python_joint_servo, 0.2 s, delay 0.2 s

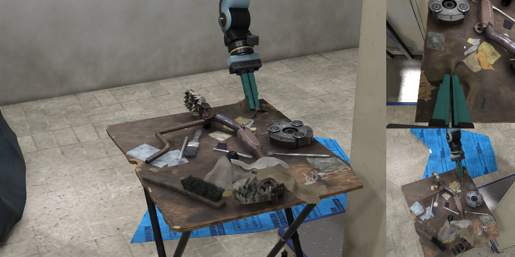R joints 53 85 15 103 -149 -22 -165, 493 -232 16, 5 61 -79, 100 -8 0, 3. Torso joints 737. Camera 1113 1072 638, -29 -85 -43, -94 34 -4
arm.servo_j([0.925, 1.483, 0.270, 1.799, -2.604, -0.386, -2.881])
arm.gripper.move(0.003)
torso.move(0.737)

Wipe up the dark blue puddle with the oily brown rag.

arm.servo_j([0.945, 1.487, 0.276, 1.832, -2.605, -0.355, -2.901])
arm.gripper.move(0.005)
